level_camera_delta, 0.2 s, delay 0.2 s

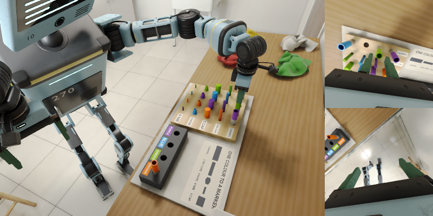R -336 412 303, 0 100 0, -75 0 -66, 110. L 257 573 621, 1 100 0, -42 0 -91, 34. Base. Camera 702, -6 70 71, 100 9 0

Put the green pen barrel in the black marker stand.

R500500500 L500533499
